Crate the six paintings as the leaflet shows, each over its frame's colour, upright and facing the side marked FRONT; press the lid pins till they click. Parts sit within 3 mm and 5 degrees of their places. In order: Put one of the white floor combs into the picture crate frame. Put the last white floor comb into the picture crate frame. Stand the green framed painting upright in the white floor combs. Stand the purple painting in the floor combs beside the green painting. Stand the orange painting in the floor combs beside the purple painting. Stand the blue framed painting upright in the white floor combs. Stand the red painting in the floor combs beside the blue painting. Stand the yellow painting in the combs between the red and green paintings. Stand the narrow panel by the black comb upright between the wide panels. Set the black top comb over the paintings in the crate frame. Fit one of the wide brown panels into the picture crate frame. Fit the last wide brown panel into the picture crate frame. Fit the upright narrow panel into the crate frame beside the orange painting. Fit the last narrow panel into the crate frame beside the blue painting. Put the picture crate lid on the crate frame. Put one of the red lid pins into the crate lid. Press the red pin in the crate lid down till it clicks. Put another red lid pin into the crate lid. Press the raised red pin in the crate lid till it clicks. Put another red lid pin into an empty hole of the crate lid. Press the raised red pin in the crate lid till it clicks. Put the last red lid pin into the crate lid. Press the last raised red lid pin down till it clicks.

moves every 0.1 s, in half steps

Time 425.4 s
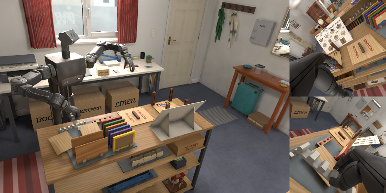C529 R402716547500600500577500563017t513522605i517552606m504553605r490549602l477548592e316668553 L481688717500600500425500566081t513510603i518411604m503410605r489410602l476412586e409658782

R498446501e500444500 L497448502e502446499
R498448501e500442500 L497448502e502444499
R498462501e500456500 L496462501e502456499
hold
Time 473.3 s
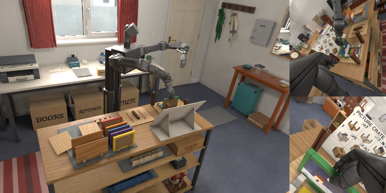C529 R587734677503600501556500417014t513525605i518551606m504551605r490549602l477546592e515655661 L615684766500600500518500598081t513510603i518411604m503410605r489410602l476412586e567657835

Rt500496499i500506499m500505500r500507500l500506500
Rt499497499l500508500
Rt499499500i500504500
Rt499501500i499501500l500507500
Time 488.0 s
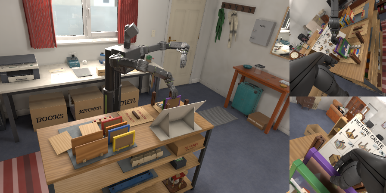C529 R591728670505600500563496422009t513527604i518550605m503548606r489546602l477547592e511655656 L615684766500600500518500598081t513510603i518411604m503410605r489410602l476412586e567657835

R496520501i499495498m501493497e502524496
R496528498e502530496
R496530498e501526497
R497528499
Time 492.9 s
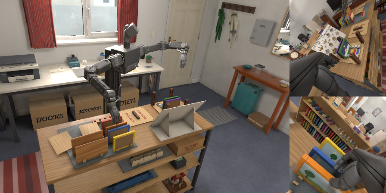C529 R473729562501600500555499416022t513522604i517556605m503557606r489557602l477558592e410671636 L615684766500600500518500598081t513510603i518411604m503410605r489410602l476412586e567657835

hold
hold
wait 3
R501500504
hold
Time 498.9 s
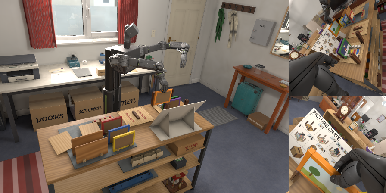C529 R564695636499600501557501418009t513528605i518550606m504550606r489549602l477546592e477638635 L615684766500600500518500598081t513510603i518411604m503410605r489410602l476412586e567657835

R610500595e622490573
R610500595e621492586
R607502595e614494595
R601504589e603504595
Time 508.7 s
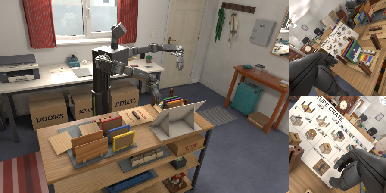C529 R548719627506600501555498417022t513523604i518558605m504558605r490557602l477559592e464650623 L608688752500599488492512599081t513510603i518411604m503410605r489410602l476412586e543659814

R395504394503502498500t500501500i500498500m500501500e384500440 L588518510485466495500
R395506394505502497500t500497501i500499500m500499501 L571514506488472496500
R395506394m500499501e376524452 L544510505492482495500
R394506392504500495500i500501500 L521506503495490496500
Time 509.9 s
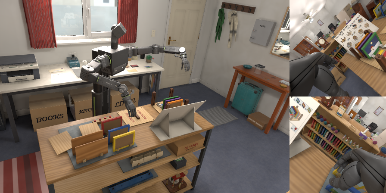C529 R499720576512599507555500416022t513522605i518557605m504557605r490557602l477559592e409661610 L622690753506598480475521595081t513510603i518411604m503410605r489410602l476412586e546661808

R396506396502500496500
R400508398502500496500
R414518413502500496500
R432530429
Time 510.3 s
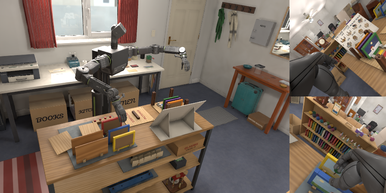C529 R484722560514599509555500416022t513522605i518557605m504557605r490557602l477559592e401664612 L621690753506598480475521595081t513510603i518411604m503410605r489410602l476412586e546661808

R455542457
R476542478
R489532490
hold
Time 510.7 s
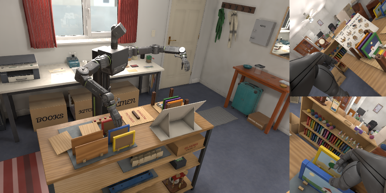C529 R478728554514598510555500416022t513522605i518557605m504557605r490557602l477559592e401665612 L622690753506598480475521595081t513510603i518411604m503410605r489410602l476412586e546661808

R498508501
hold
hold
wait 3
R499500503 L499502503
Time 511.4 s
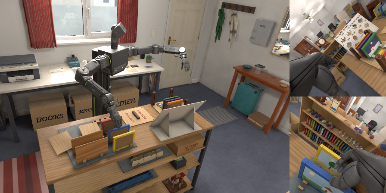C529 R478729554514599509555500416022t513522605i518557605m504557605r490557602l477559592e401666612 L622690753506598480475521595081t513510603i518411604m503410605r489410602l476412586e546661808

R501500504
L498502504
hold
hold
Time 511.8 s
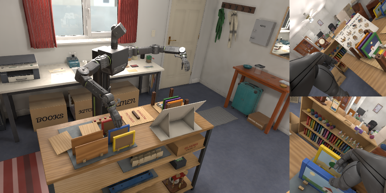C529 R479728554514599509555500416022t513522605i518557605m504557605r490557602l477559592e401665612 L622690753506598480475521595081t513510603i518411604m503410605r489410602l476412586e546661807

hold
R498512501
R499522503
R499534503502502499500
R499538503t500502500i500498500m500498500r500498500l500498500
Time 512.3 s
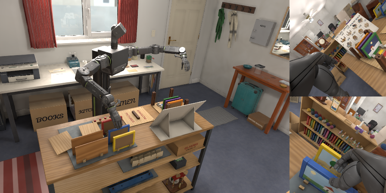C529 R479731554514599509555500416022t513522605i518557605m504557605r490557602l477559592e402666612 L622690753506598480475521595081t513510603i518411604m503410605r489410602l476412586e546661808

R499536503t500505499m500499500
R499528503500500500500t500502500m500498500
R498518501i500499500
hold
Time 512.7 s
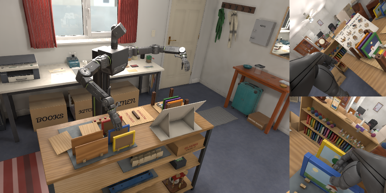C529 R479736554515598510554500416017t513525605i518555605m504555605r490555602l477557592e403667612 L622690753506598480475521595081t513510603i518411604m503410605r489410602l476412586e546661808

hold
Rt500503500i500497500m500497500r500497500l500497500
Rt500505500i500495500m500495500r500495500l500495500
Rt500506500i500495500m500495500r500495500l500494500
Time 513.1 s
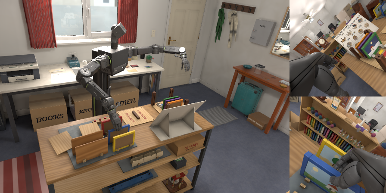C529 R479736554515598510554500416013t513527605i518552605m504552605r490553602l477554592e403667612 L622690753506598480475521595081t513510603i518411604m503410605r489410602l476412586e546661808

Rt500505500i500495500m500495500r500495500l500494500
Rt500505498i500498499m500499499r500494500l500495500
Rt501511496i500496498m500498498r500498499
Rt502517493i499494497m500498498r500498499
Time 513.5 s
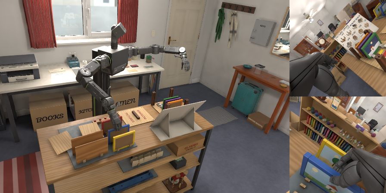C529 R479736554514598510554500416011t513527605i518550605m504550605r490549603l477549592e403667612 L622690753506598480475521595081t513510603i518411604m503410605r489410602l476412586e546661808

Rt502518494m500497499r500497499
Rr500498499l500498499
Rt501516495r500497499l500497499
hold
Rl501498499
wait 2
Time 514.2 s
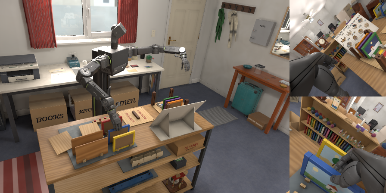C529 R479736554514598510555500416009t513528605i517550605m504550605r489550602l477549592e403667612 L622690753506598480475521595081t513510603i518411604m503410605r489410602l476412586e546661808

R499486503
R499466503
R504436509
R509412518l500499500
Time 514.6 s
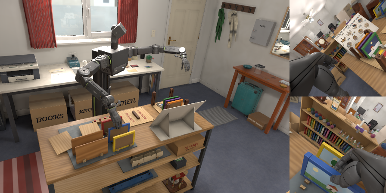C529 R479731555514598510554500416009t513528605i517550605m504550605r489550602l477549592e402666612 L622690753506598480475521595081t513510603i518411604m503410605r489410602l476412586e546661808

R522396538
R535392558i500491497
R549400578
R558414593
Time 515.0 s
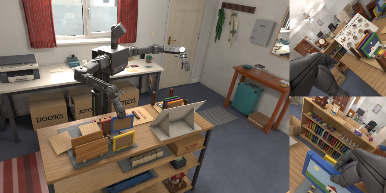C529 R485714564515598510554500416009t514529605i517551605m504550605r489549602l477548592e399664613 L622690753506598480475521595081t513510603i518411604m503410605r489410602l476412586e546661808

R567428607e519476497
R573438615500498500500e529472493
R576448620t499514494m500496498l500499500e544468490
R577454622
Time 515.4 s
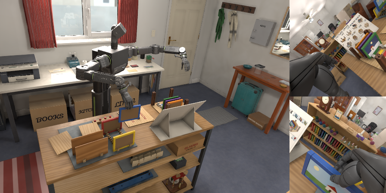C529 R497704581514598509554500416009t513529604i517551605m503550605r489549602l477548592e402661612 L622690753506598480475521595081t513510603i518411604m503410605r489410602l476412586e546661808

R575462623
R575466623
R576472624
R579474625502498499500e592458498
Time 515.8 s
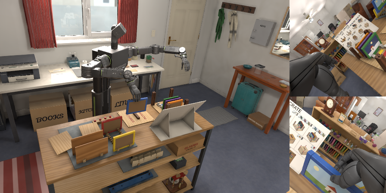C529 R510699600514599509555500416009t513529604i517551605m503550605r489549602l477548592e412656611 L622690753506598480475521595081t513510603i518411604m503410605r489410602l476412586e546661808

R579480625e602456503
R579482625e609454510
R579486628e616446520
R579488628e618440531
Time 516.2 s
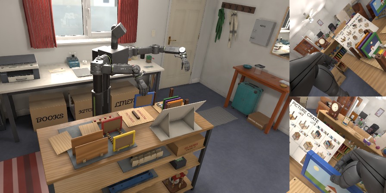C529 R523696620514598510555500417009t513529604i517551605m503550605r489549602l477548592e429649611 L622690753506598480475521595081t513510603i518411604m503410605r489410602l476412586e546661808

R579490628e622430544
R578494626500498500500e623432556
R579496625t498514495i500492498m500497499r501498499l500499500e621432569
R578498623e620446577
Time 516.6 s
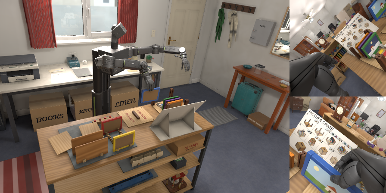C529 R537695640514599510556501417009t513529604i517551605m503550605r490549602l477547592e448639619 L622690753506598480475521595081t513510603i518411604m503410605r489410602l476412586e546661808

R578498623e615450588
R576498624e610458595
R576498624e605472599
R578498626502498499500e601488599
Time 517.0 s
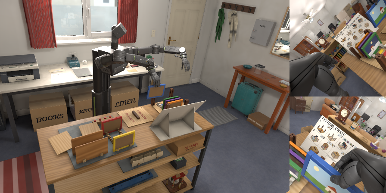C529 R550695660514599510556500417009t513529604i517551606m503550605r490549602l477547592e466632633 L622691754506598480475521595081t513510603i518411604m503410605r489410602l476412586e546661808

R578500626e597504601
R578500626e589512604
R576500624
R575502623e581546602
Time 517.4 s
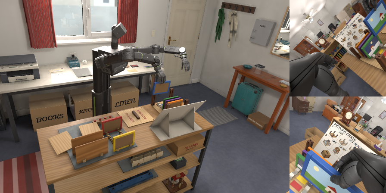C529 R563695680513599510556501417009t513529604i517551606m503550605r490549602l477547592e482633649 L622691754506598480475521595081t513510603i518411604m503410605r489410602l476412586e546661808

R572504618e576570594
R565508603e568578589
R548514576
R530518550
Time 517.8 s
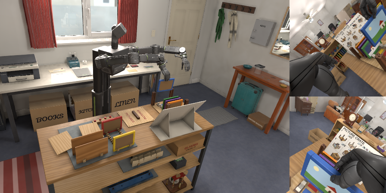C529 R574696696513599510556501417009t513529604i517551606m503550605r490549602l477547592e493643664 L622691754506598480475521595081t513510603i518411604m503410605r489410602l476412586e546661808

R514514525
hold
hold
hold
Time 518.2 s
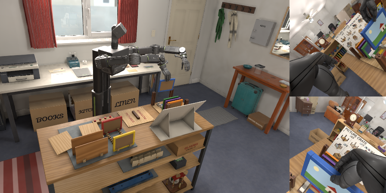C529 R575697698514598511556501417009t513529604i517551606m503550605r490549602l477547592e494646667 L622690754506598480475521595081t513510603i518411604m503410605r489410602l476412586e546661808

hold
hold
hold
R493500497
R492500495
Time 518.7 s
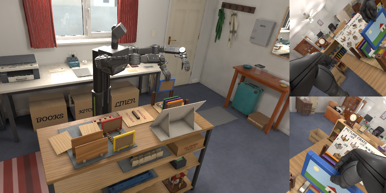C529 R575698698514598511556501417009t513529604i517551606m503550605r490549602l477547592e494646667 L622691754505598480475521595081t513510603i518411604m503410605r489410602l476412586e546661808

Rt497514495r500499499
hold
hold
hold
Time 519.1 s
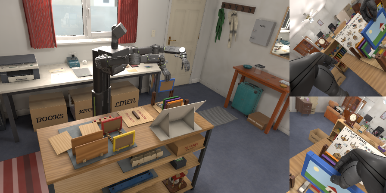C529 R575698698514598511556501417009t512528604i517551606m503550605r490549602l477547592e494646667 L622690754506598480475521595081t513510603i518411604m503410605r489410602l476412586e546661808

R494512502499498498500e502510499
R492528503497498495500e503524493
R492552503496496493500i500492497r500499500e506538491
R491574501495496492500e507552488
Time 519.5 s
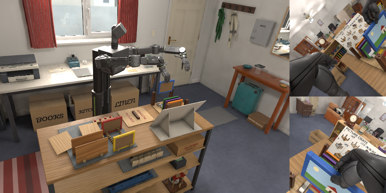C529 R575703698516598509558498418009t512528604i517550605m503550605r490549602l477548592e495649665 L622690754506598480475521595081t513510603i518411604m503410605r489410602l476412586e546661808

R492592503e512576492
R494602502e508586495
R494602502e507584503 Le506496491
R494594499e504576502 Le505496492
